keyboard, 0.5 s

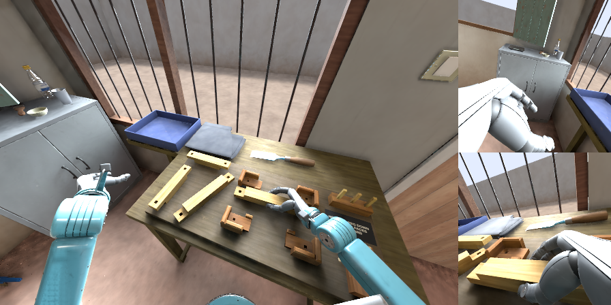R 159 531 305, -77 58 29, 35 0 94, 34, tips 15 23 124, 22 71 125, 5 72 125. L -363 388 309, 9 58 81, 99 0 -12, 31, tips 15 -15 125, 15 -79 126, 7 -43 74. Base. Head -9 43. Camera 577, 0 68 73, 100 0 0

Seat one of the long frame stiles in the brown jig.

R> d12 r56 w21 e1 x15
